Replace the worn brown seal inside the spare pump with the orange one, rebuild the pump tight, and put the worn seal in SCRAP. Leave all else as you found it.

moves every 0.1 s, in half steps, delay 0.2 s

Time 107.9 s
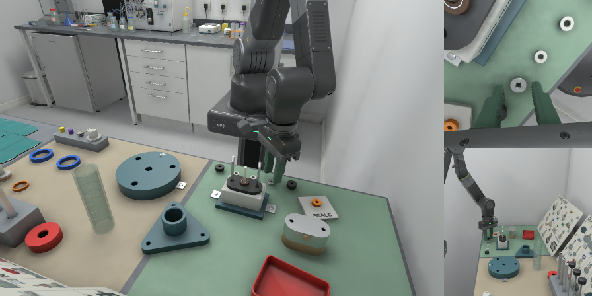C533 R536595375500600500465500594033e542455420

R463412471
R451424460
R445438453501500502500
R442452449
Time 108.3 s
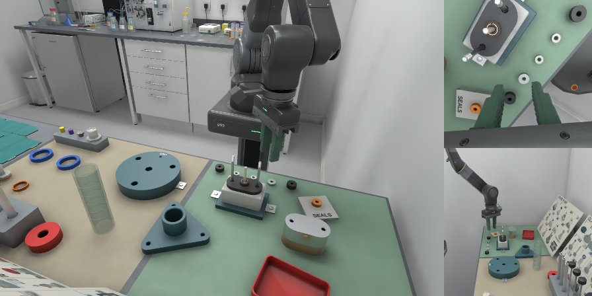C533 R528576369500600500465500594033e536449431

R446468454
R463500471
R480532485
R493560495
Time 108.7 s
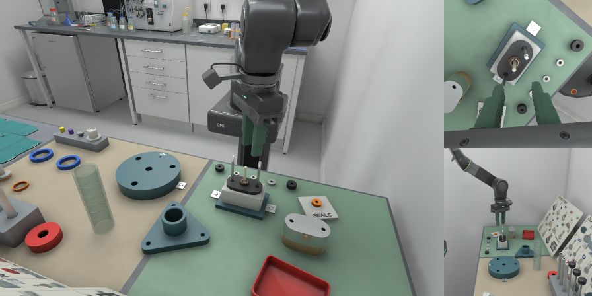C533 R517570360500600500465500594033e531450427

R498576501
R501572502
R501558502
R500538503
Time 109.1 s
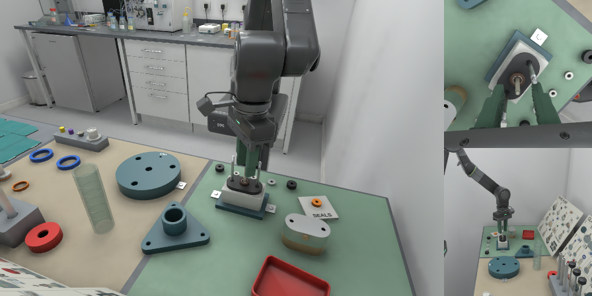C533 R517584359500600501465499594033e531456417

R500520503
R500506503
hold
hold
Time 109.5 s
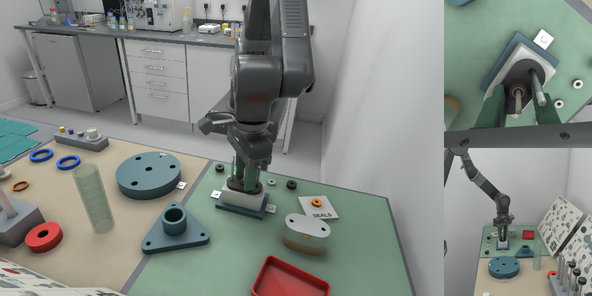C533 R517590359500600500465499594033e531458413

R500498503500500500482
hold
hold
hold
hold
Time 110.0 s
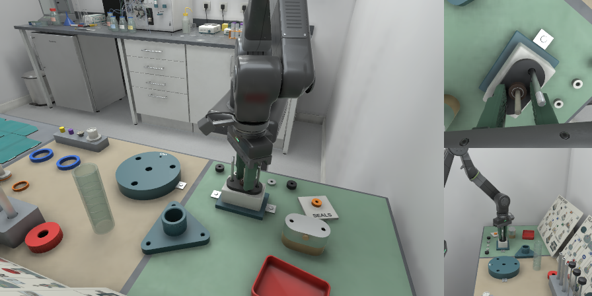C533 R517590359500600500465499594021e531458413

hold
R498498501499500498492
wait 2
R501472502
R501444502
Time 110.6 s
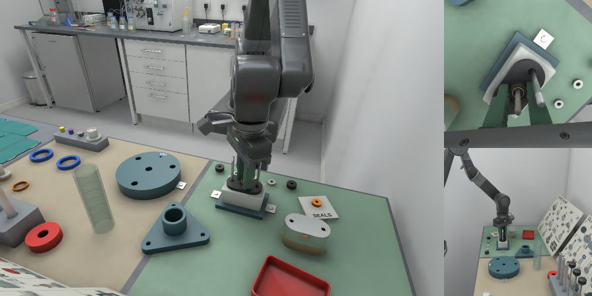C533 R517590359500600500465500594021e531458413

R500422503
R498414501
R497418503
R494434508501500502500
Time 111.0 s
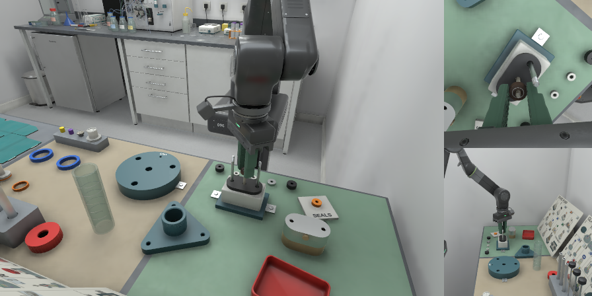C533 R517578359500600500465500594021e531452424

R478472521
R459510535
R442540549
R437558555
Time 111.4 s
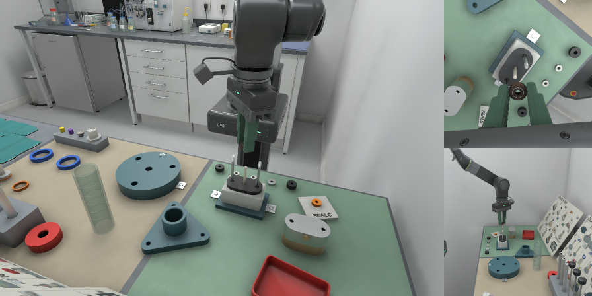C533 R513568361500600500465500594021e529449430

R437570555
R443578550
R454588541
R466594531
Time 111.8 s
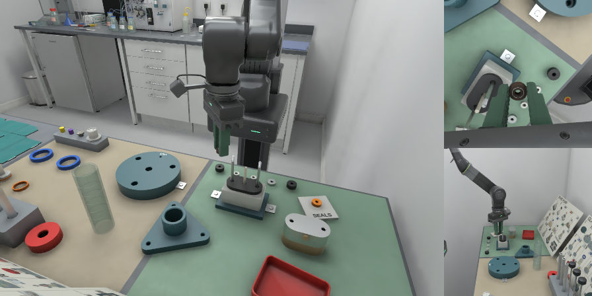C533 R500581373500600500465500594021e522451425

R480584517
R492568506
R501544504
R503522503500500500512
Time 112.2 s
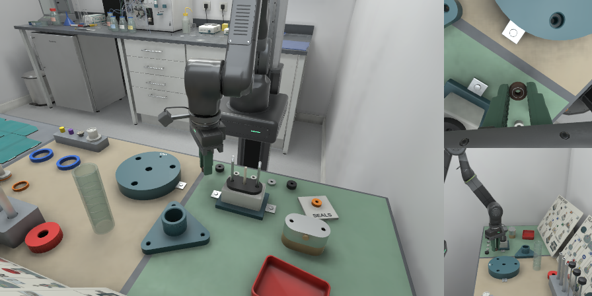C533 R494600378500600500465499594021e517460412

R501506502
hold
hold
hold
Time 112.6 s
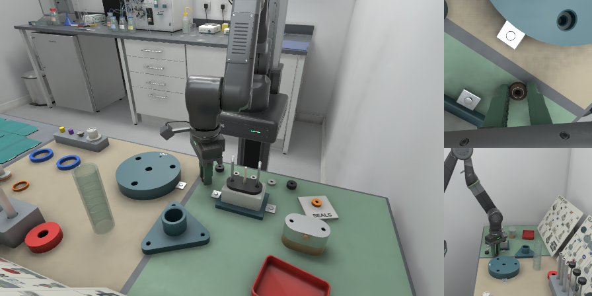C533 R494604378500600501465499594021e517462409

hold
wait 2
R501474502
R503444500
R510418499
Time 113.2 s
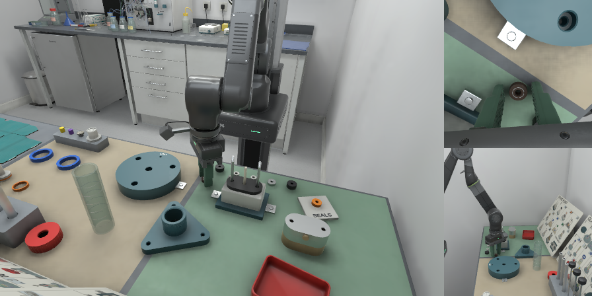C533 R494604378500600501465499594033e517461411

R522406495
R541408487
R560422478
R579452473
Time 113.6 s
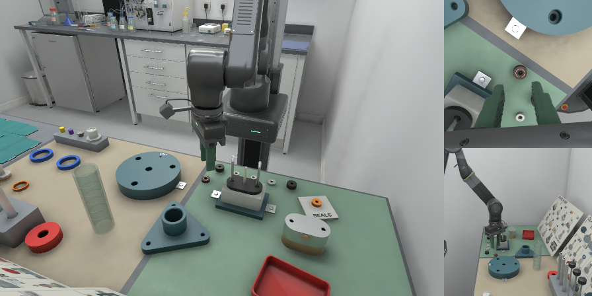C533 R497586377500600500465500594033e523451426

R594480469
R598504465
R597520466499500498500
R595530467
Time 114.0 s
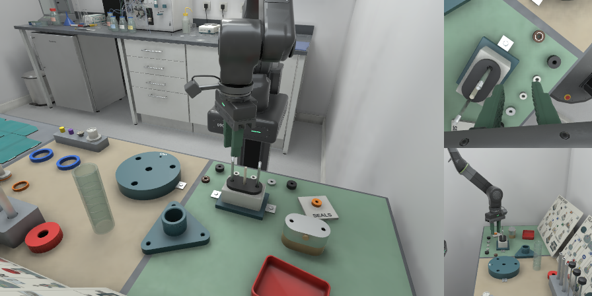C533 R515578370499600500465499594033e532450428

R594536469
R592538467
R592538467
R591538468
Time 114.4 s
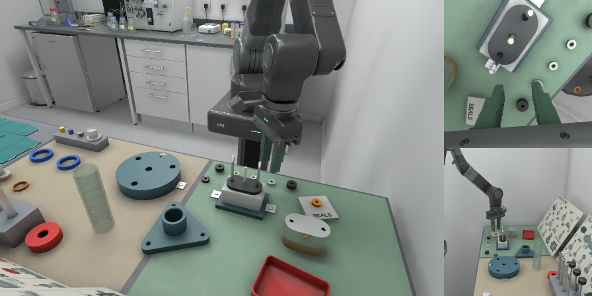C533 R536584363499600500465500594033e542455420

R586538472
R564534480
R539528488
R516514494
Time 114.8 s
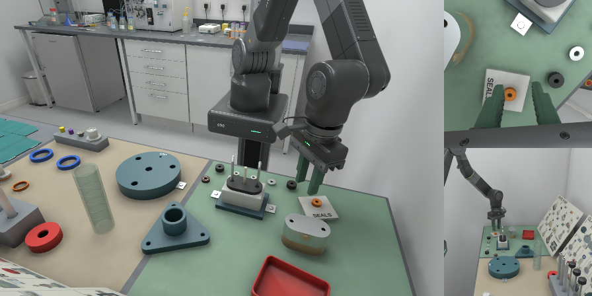C533 R555593356499600500465499594033e553462412

R504504499
hold
hold
R501510510
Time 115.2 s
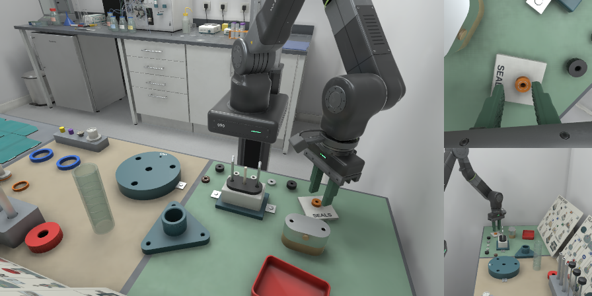C533 R558596354500600500465500594033e554464410

R503524516
R500526513
R500518506
R498512501
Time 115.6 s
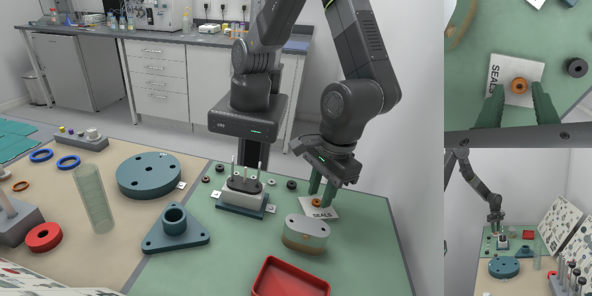C533 R559600356500600500465500594033e556465409

R500510503
hold
R498500501
R498498501500500500482
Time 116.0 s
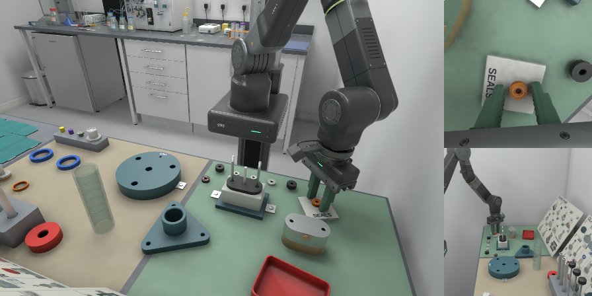C533 R559603356500600500465500594033e556467407

hold
hold
hold
hold
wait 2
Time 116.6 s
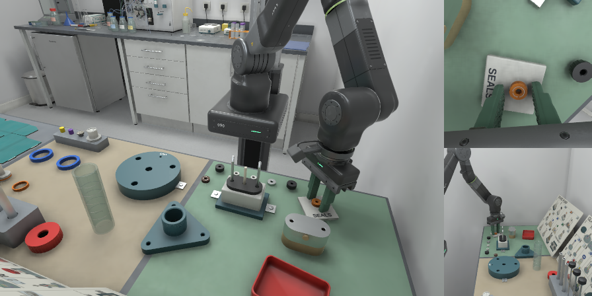C533 R559603356500600500465500594033e556467407

hold
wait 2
R497498503500500500493
R497498503500500500504
hold
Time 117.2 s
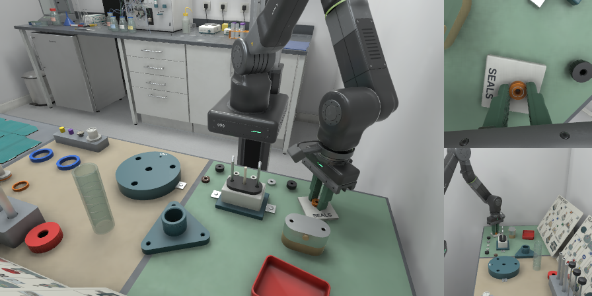C533 R559603356500600500465499594020e556467407

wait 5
R497472503
R490444503
R467424504
R443420506
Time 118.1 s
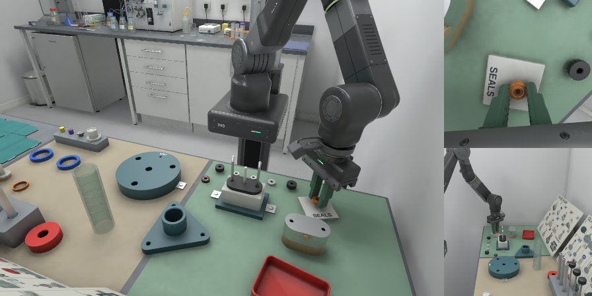C533 R558597356500600500465500594020e554464411

R423424507
R413434508
R407440507
R406446509
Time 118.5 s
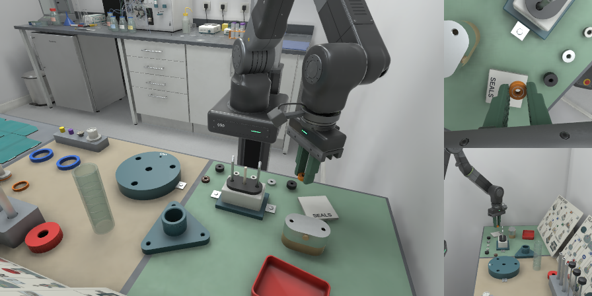C533 R543581357500600500465500594020e543455420

R406452509
R410460508
R430480507
R454506504
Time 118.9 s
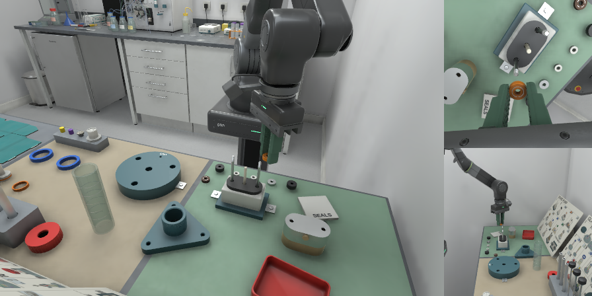C533 R523571359500600500465500594020e533450427

R478528502
R494538502
R501526502
R501508502
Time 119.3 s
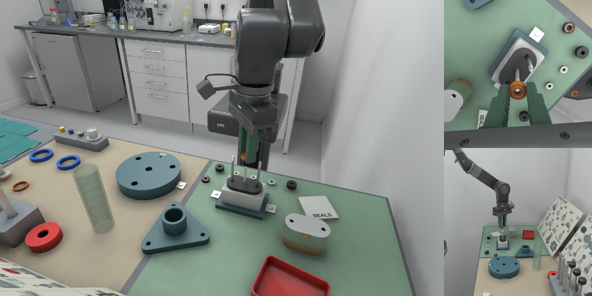C533 R517575359500600501465499594020e531452423

R500500503
hold
hold
R501504502
R501510502
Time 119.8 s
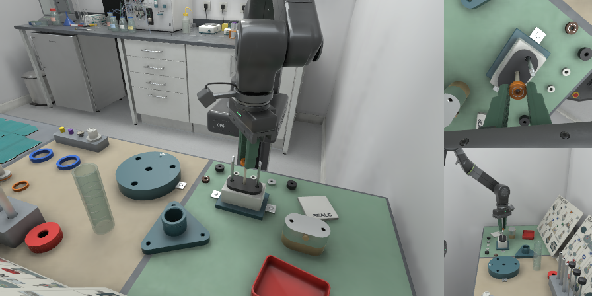C533 R517577359500600500465500594020e531452423

R500514503
R500518503
R498526501
R500536503
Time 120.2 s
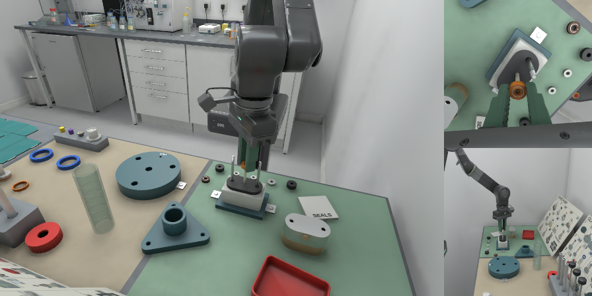C533 R517580359500600500465500594020e531454421

R500540503
R500536503
R500526503
R500514503
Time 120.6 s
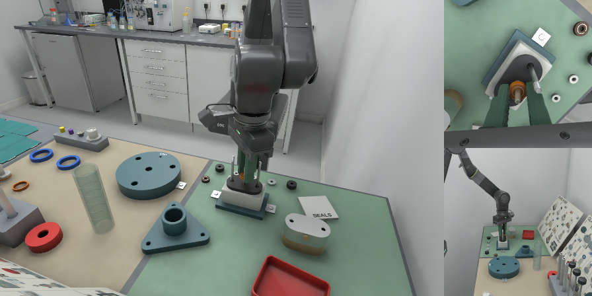C533 R517588359500600501465499594020e531457415

R501506502
hold
hold
R500498503500500500513
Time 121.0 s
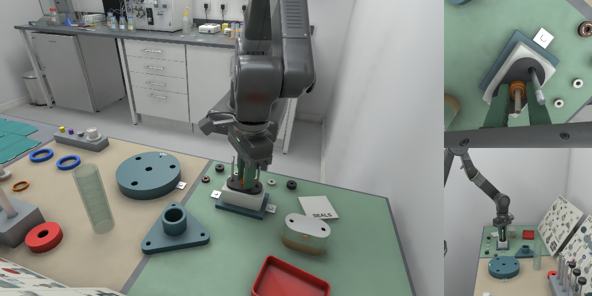C533 R517590359500600500465499594020e532458413

hold
hold
hold
hold
hold
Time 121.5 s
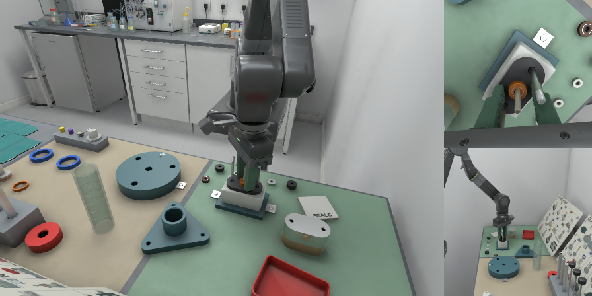C533 R517590359500600501465499594033e532458413

R498470501
R498440501
R500414503
R501406504
R508426509
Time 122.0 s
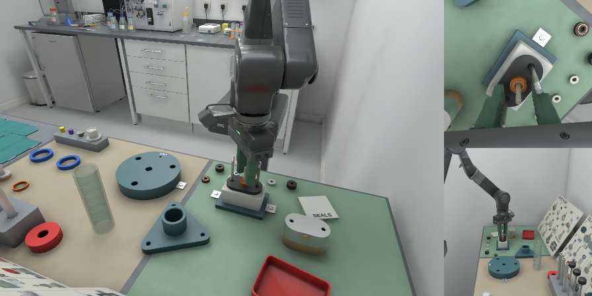C533 R517582359500600500465499594033e531453421

R518460516
R537502534500500500500
R554534549
R562558555
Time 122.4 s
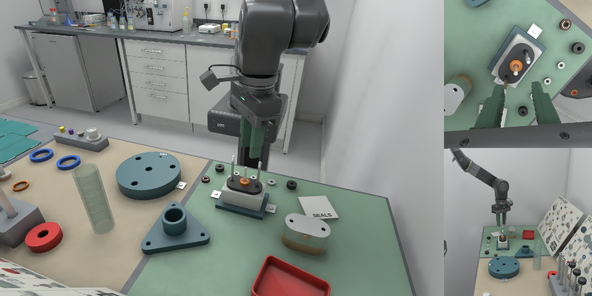C533 R520569361500600500465500594033e533449430

R559572555
R549584545
R537588534
R520576520
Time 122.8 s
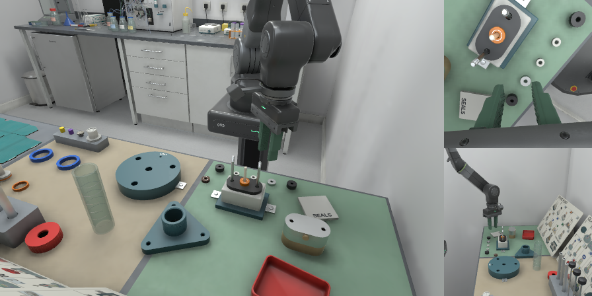C533 R532583373499600500465500594033e539451426

R508556509
R501530504
hold
R498498501
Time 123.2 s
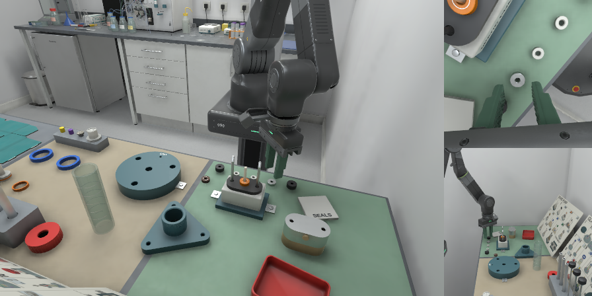C533 R536597376499600500465499594033e543457417

hold
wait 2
R498518501
R498536501
R498534501
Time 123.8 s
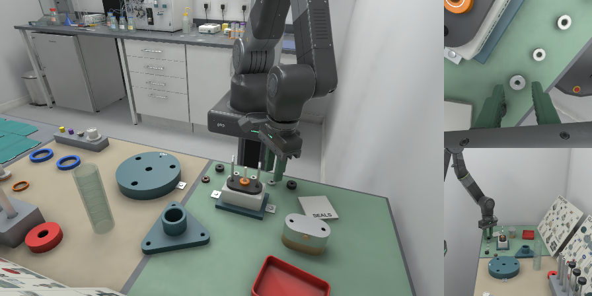C533 R536598376500600500465500594033e544458416

R500518500
R500506503
hold
hold
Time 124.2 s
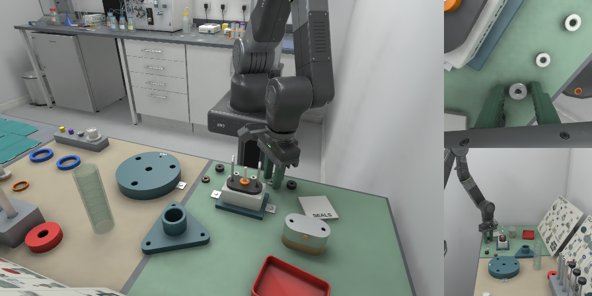C533 R536604376500600500465500594033e545461411

R498500501500500500482
hold
hold
hold
hold
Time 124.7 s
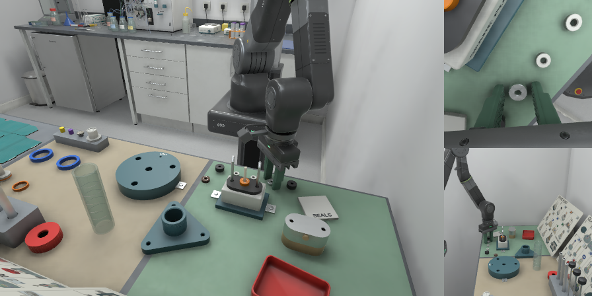C533 R536605376499600500465499594033e545461411

hold
hold
hold
hold
R500498503500500500492
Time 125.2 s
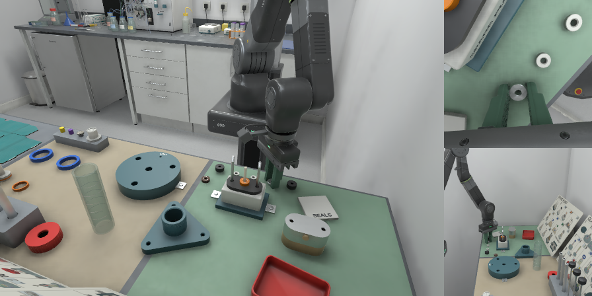C533 R536604376499600500465499594021e545461411

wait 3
R498476501
R497450500
R492426496
R487414490
R475412479
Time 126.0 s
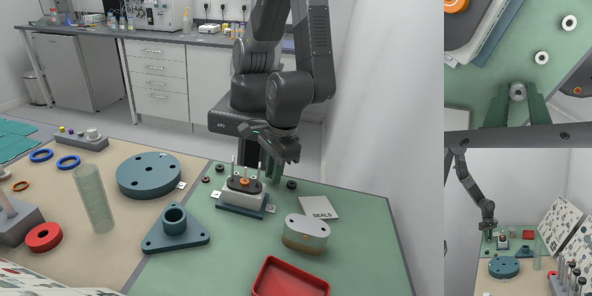C533 R536598376499600500465499594021e542455419

R462418470
R451428460500500500500
R446438454
R445448453
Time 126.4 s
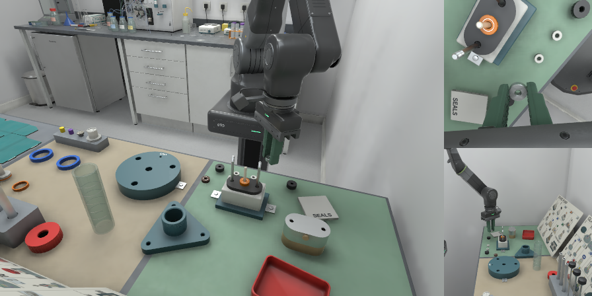C533 R530579370500600500465500594021e536449429

R448462457
R463490471
R479516484
R492530494
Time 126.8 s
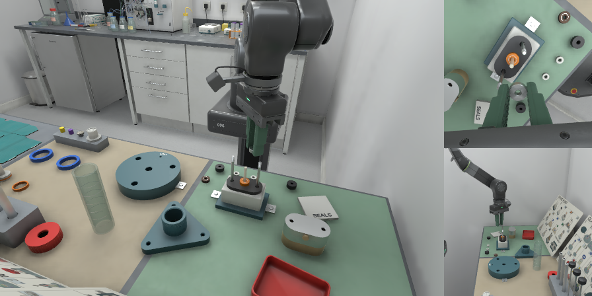C533 R518570360500600500465500594021e531450427

R497534500
R500522503
hold
hold
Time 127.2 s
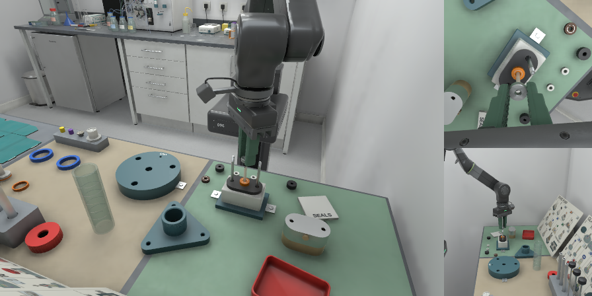C533 R517576359500600500465499594021e531452423

R500504503
R501512502
R500516500
R498516501
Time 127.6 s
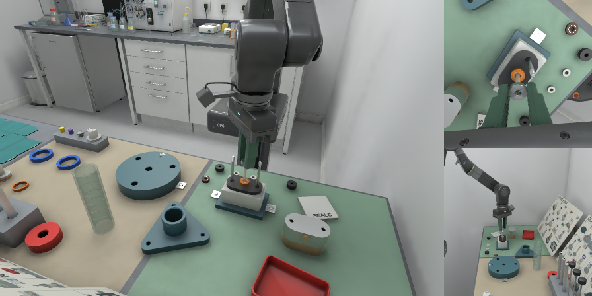C533 R517577359500600500465500594021e531453422

R500522503
R500528503
R500530503
R500528503
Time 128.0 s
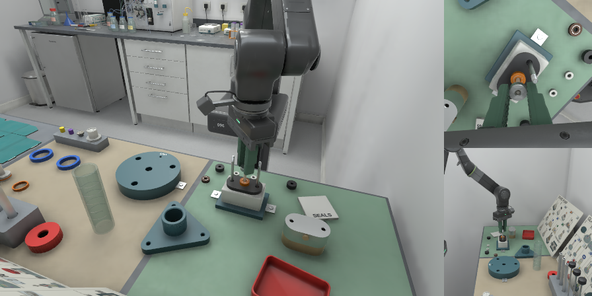C533 R517582359500600500465500594021e531455418

R500522503
R500514503
hold
hold
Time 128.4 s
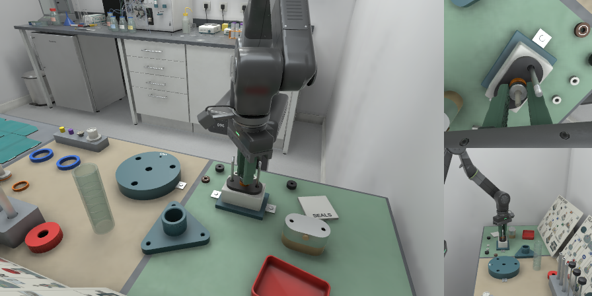C533 R517588359500600500465500594021e531457415

hold
R500498500500500500512
hold
hold
R500500503
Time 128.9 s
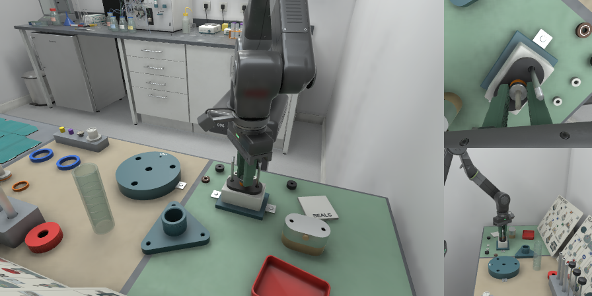C533 R517588359500600500465499594021e531457415

hold
hold
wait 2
R500474503
R500448503
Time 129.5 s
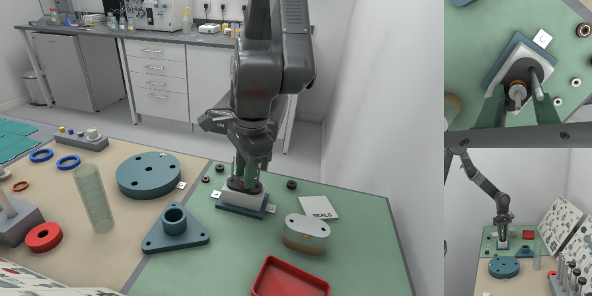C533 R517588359500600500465500594033e531457415

R500426503
R501418502500498500540
R508430494500484500540
R517454483500470500540
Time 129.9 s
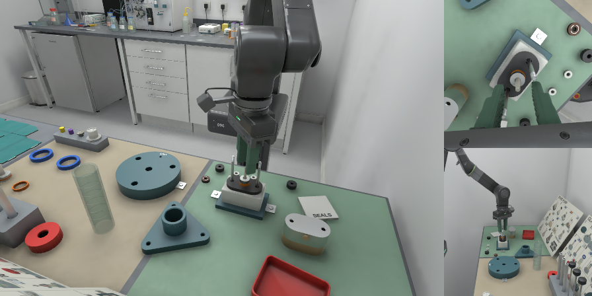C533 R517574359500600500464500593033e531452424

R534482466500462500540
R550502450500462500540
R562516440500462500540
R564522439500462500540
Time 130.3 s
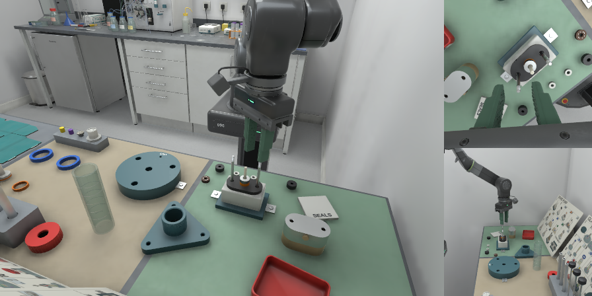C533 R524569352499600500442500581043e534452423

R562526440500460500532
R561532441499460498500
R554544447499462498500
R545552457499462498500
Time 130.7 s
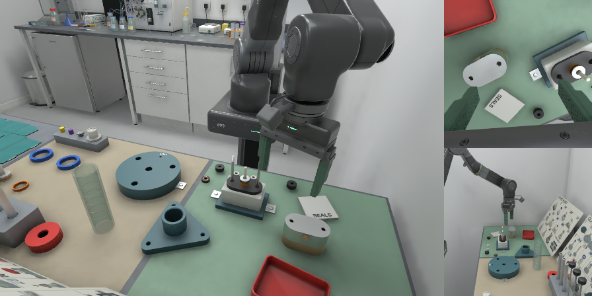C533 R537575338499600500421499561097e541460412

R528550474499462498500
R512540490500466500500
R503522500500478500500
hold
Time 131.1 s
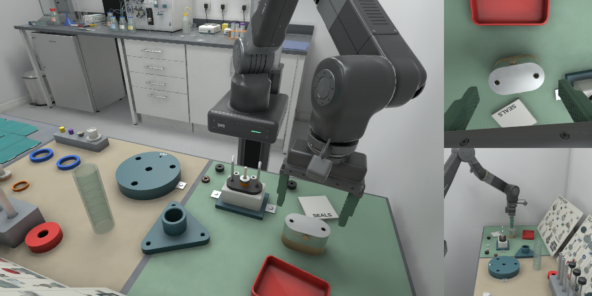C533 R544585331500600500407499537097e545468403

hold
R498498501
R498502501
R498518501
R498536501
